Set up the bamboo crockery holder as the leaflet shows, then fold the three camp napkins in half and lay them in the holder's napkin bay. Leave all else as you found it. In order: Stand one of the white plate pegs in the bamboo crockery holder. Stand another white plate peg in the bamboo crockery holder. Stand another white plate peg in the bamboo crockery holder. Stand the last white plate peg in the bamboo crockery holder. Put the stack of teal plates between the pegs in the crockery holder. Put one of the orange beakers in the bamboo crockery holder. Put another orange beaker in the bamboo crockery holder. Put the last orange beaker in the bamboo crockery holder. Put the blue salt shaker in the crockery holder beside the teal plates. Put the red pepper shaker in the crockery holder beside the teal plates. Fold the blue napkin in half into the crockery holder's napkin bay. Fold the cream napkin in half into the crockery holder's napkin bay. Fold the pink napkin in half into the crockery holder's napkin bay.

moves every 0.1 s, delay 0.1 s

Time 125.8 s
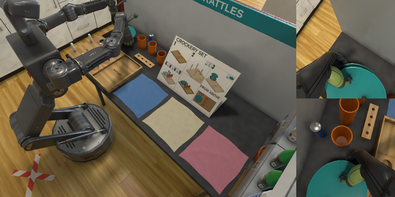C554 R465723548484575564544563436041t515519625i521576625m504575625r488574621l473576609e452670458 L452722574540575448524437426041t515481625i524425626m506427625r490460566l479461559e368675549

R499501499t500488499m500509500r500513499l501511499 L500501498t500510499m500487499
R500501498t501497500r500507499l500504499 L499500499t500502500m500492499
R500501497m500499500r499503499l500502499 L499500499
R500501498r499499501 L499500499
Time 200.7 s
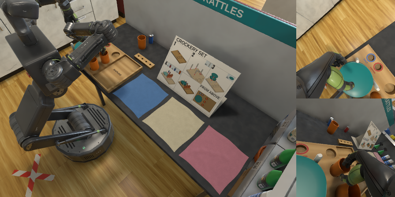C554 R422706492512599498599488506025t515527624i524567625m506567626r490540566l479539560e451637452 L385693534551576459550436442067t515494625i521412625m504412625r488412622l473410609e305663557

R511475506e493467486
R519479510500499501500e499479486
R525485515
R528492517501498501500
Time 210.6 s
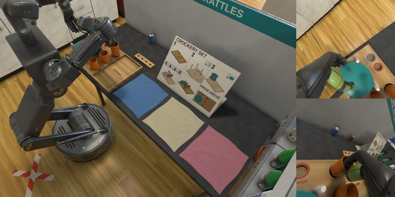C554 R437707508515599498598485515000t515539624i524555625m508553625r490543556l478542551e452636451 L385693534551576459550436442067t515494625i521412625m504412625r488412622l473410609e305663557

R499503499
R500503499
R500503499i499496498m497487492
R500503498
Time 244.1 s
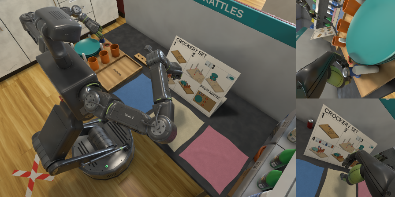C554 R533680412500600500586499552021t515529624i524565625m507565625r490540566l479539559e519648324 L413717545537587532434500575030t515476624i523432625m506430625r490458558l478459553e325663503

Lt500505500i500495500m500495500
Lt500506500i500493500m500494500r500500502l500500502
Lm500497500r500502503l500500503
Lr501503504l500501503
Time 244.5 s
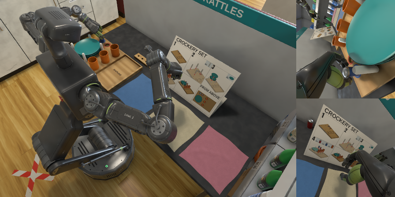C554 R533680412500600500586499552021t515529624i524565625m507565625r490540566l479539559e519648324 L413717545537587532434500575042t514481624i523425625m506424625r490459560l478459554e325663503

Lr501502503l500500503
Lr500500502
Lr500500502l500500502
Lr500499503l501501503
Lr500500502l501500501
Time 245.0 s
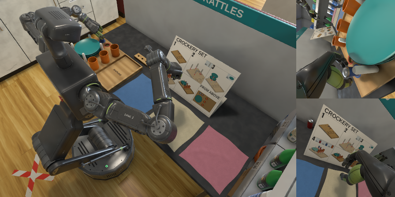C554 R533680412500600500586499552021t515529624i524565625m507565625r490540566l479539559e519648324 L413717545537587532434500575044t514482624i523424625m506424625r490461564l478460558e325663503

Lt501503500i500497500m500496500r500499502l501501501
L500496499
L500491499m500497500
L501486500
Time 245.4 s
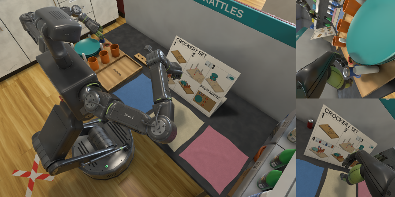C554 R533680412500600500586499552021t515529624i524565625m507565625r490540566l479539559e519648324 L413715545537587532434500575049t515485624i523421625m506421625r490460566l479461559e325662503

L501482500
L502477500
L503473499
L513475495
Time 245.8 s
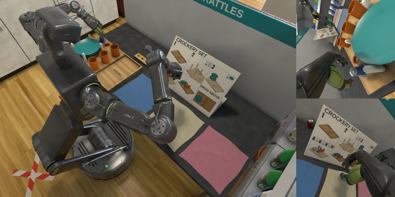C554 R533680412500600500586499552021t515529624i524565625m507565625r490540566l479539559e519648324 L414706546537587533434500575050t515485624i523421625m506421625r490460566l479461559e325662503

L525480491
L534486489
L537491488501500499500
L538495487
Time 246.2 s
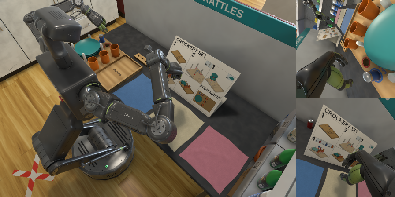C554 R533680412500600500586499551021t515529624i524565625m507565625r490540566l479539559e519648324 L425700542537587533434500575050t515485624i523421625m506421625r490460566l479461559e329664507

L537497487501499498500
L537498487502499498500
L536498487
L537498486501500499500
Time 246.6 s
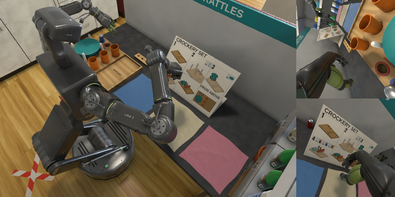C554 R533680412500600500586499552021t515529624i524565625m507565625r490540566l479539559e519648324 L443699536539585535433500574050t515485624i523421625m506421625r490460566l479461559e341669515

L537499487501499498500
L537500487e529505512
L536500487501500499500e529503511
L537500487502500499500e531503510
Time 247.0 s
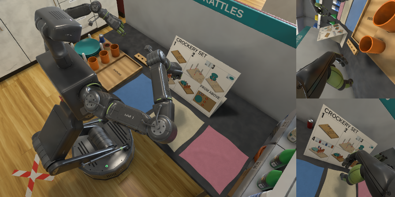C554 R533680412500600500586499552021t515529624i524565625m507565625r490540566l479539559e519648324 L459699531540584536432501574050t515485624i523421625m506421625r490460566l479461559e353671520

L537500486
L536500486501499499500
L536500487501499498500
L536500487
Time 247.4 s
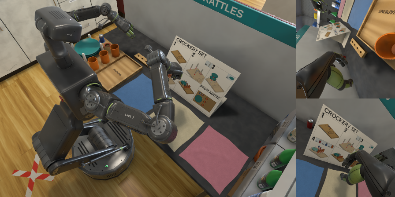C554 R533680412500600500586499552021t515529624i524565625m507565625r490540566l479539559e519648324 L475700526541583538432500573050t515485624i523421625m506421625r490460566l479461559e368673524

L536500487501500498500
L536500487502499499500
L536500487502499499500e535498500
L536500487502500498500
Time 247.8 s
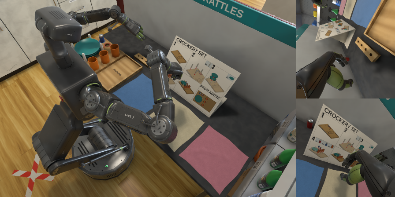C554 R533680412500600500586499551021t515529624i524565625m507565625r490540566l479539559e519648324 L492700521541582539431500572050t515485624i523421625m506421625r490460566l479461559e383673524

L536500488
L536501488501499498500
L536502487501499498500
L536502488
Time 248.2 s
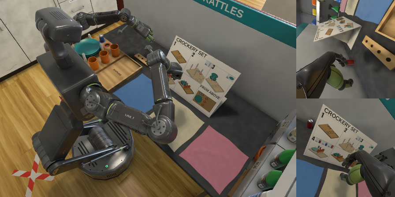C554 R533680412500600500586499551021t515529624i524565625m507565625r490540566l479539559e519648324 L508701516543581541431500572050t515485624i523421625m506421625r490460566l479461559e398674522

L536501488501500499500
L536503489
L536504490
L533505492
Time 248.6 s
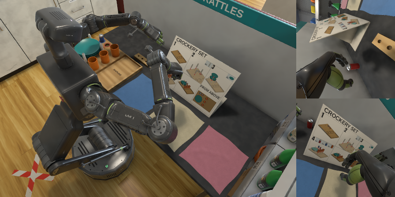C554 R533680412500600500586499552021t515529624i524565625m507565625r490540566l479539559e519648324 L524703511543580541431500572050t515485624i523421625m506421625r490460566l479461559e414674517

L528506494
L523506496e522499486
L519506497
L514503497
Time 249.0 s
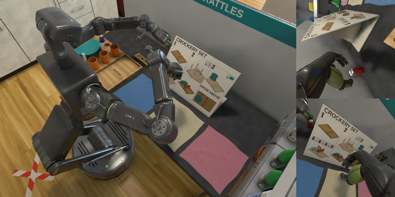C554 R533680412500600501586499552021t515529624i524565625m507565625r490540566l479539559e519648324 L534706510543580542431500572050t515485624i523421625m506421625r490460566l479461559e423675512

L509503497
L505500499
hold
hold
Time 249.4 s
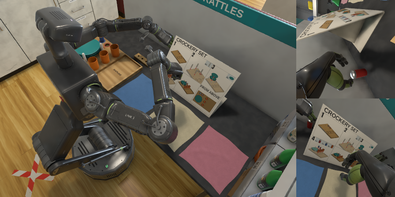C554 R533680412500600501586500552021t515529624i524565625m507565625r490540566l479539559e519648323 L538707509543580542431500572050t515485624i523421625m506421625r490460566l479461559e428675508

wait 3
L498499500
L497499501
hold
hold
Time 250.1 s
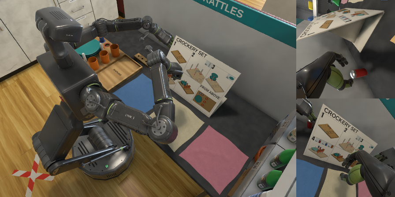C554 R533680412500600501586500552021t515529624i524565625m507565625r490540566l479539559e519648323 L538707509543580542431500572050t515485624i523421625m506421625r490460566l479461559e427675509

hold
L500501501t500497500i500501500m500501500
L502504502t500493500i500503500m500503500r500500498l500500498
L504508504t500497500i500501500m500501500r499500500l500500501
L505510505t500501500i500501500m500501500l500500501
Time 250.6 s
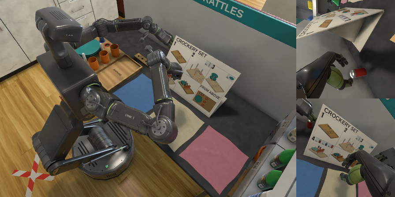C554 R533680412500600501586499552021t515529624i524565625m507565625r490540566l479539559e519648323 L539708510543580542431500572046t515483624i523422625m506422625r490460566l479461559e428675508

L505511505r500500501l500500501
L506510505499500500500
L506510505
L506510506
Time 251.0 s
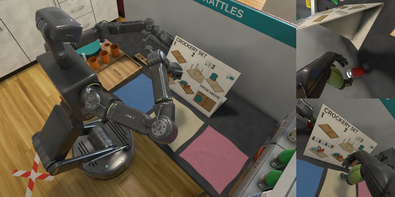C554 R533680412500600501586500552021t515529624i524565625m507565625r490540566l479539559e519648324 L541713512543580541431500572046t515483624i523423625m506422625r490460566l479461560e431677505

L505509505
L503507504
L502505503
L501503502
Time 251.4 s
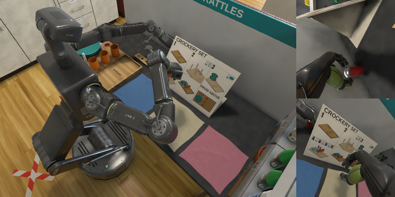C554 R533680412500600501586500552021t515529624i524565625m507565625r490540566l479539559e519648324 L544718514543581541431500572046t515484624i523423625m506422625r490460566l479461560e435679501

L500501501
hold
hold
hold
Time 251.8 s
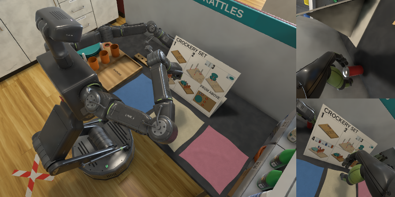C554 R533680412500600501586499552021t515529624i524565625m507565625r490540566l479539559e519648324 L545719514543581541431500572046t515484624i523423625m506422625r490460566l479461560e435679501

Lt500490500i500510500m500510500
Lt500496500i500502500m500502500r500500499
Lt500497500i500503500m500503500r499500500
Lt500497500i500504500m500504500
Li500505500m500505500r500500501
